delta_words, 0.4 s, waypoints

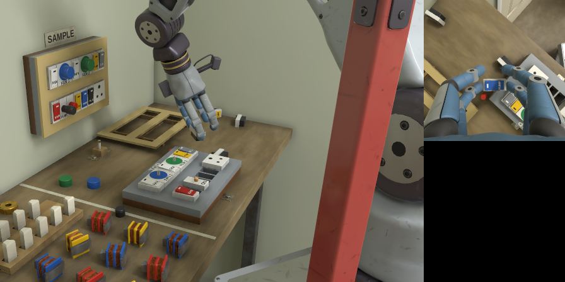R 0 400 1005, 37 91 18, 37 3 -93, 28, tips 18 -23 147, 18 21 146, -18 29 148, -18 -29 148. Base. Camera 1265, 2 40 92, 100 -5 0

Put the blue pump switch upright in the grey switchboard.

R right 10 up 9 near 97 tipnear 1 ccw 34 open 5t500499500i500503501m500491498r500509498 B500500500
